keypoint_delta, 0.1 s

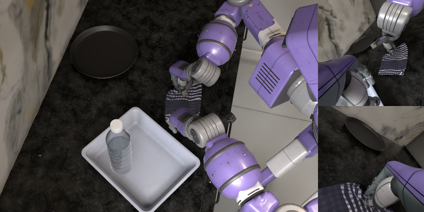R 89 1241 866, 5 100 6, -62 -2 79, 1, tips 15 36 126, 21 52 126, 4 53 126, -13 47 122. L 100 1125 623, 8 100 6, 58 0 -81, 28, tips 15 -25 124, 21 -68 126, 4 -68 126, -13 -69 121. Camera 1259, 1 85 53, 100 -2 0

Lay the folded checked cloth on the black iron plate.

R500502500498500504503500497t502519494i499491497m500494498r500500500 L500500500t500500500m500500500
